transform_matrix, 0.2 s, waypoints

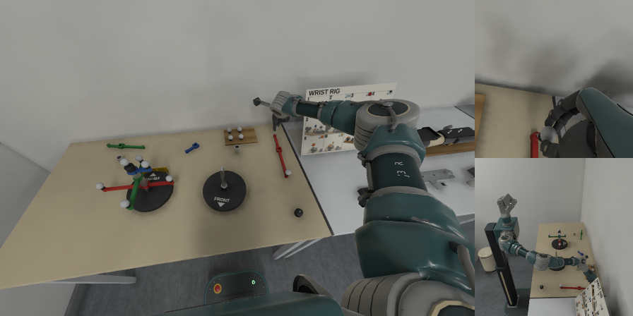R 723 -292 85, 0 -1 -100, 86 -52 1, 16, tips 16 30 124, 24 62 125, 7 60 126, -10 43 56, -22 42 51. Base. Head -8 52. Camera 129 -15 631, 61 -8 -79, -14 -99 0
matrix: 0.518 0.856 0.002 0.723 0.856 -0.518 -0.008 -0.292 -0.006 0.005 -1.000 0.085; gripper: 0.016; thumb: 0.016 0.030 0.124; index: 0.024 0.062 0.125; middle: 0.007 0.060 0.126; ring: -0.010 0.043 0.056; little: -0.022 0.042 0.051
base: 0.000 0.000 0.000
head: -0.139 0.907

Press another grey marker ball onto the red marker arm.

matrix: 0.518 0.855 0.001 0.731 0.855 -0.518 -0.007 -0.299 -0.005 0.005 -1.000 0.072; gripper: 0.002; thumb: 0.018 0.058 0.113; index: 0.021 0.048 0.120; middle: 0.006 0.047 0.120; little: -0.021 0.041 0.052
head: -0.138 0.907
